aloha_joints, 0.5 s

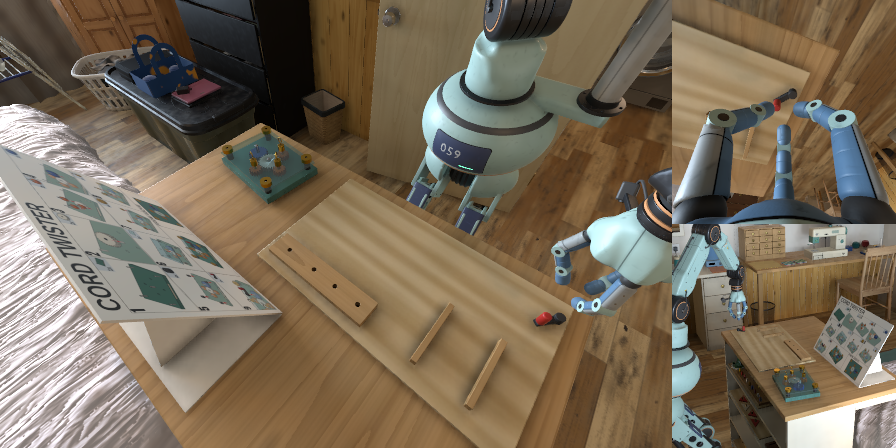R joints -39 29 105 -9 39 -32, 361 308 901, 1 -1 -100, 21 98 -1, 26, tips 0 -21 146, 18 11 147, -18 10 147. Torso joints 270. Base. Camera 741 173 1306, -47 -42 -78, -64 76 -2
[-0.687, 0.509, 1.840, -0.157, 0.688, -0.554, 0.18, 0.000, -0.021, 0.146, 0.018, 0.011, 0.147, -0.018, 0.010, 0.147, 0.270, 0.000, 0.000, 0.000]

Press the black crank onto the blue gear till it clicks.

[-0.700, 0.606, 1.807, -0.159, 0.620, -0.574, 0.18, 0.000, -0.021, 0.146, 0.018, 0.011, 0.147, -0.018, 0.011, 0.147, 0.270, 0.000, 0.000, 0.000]
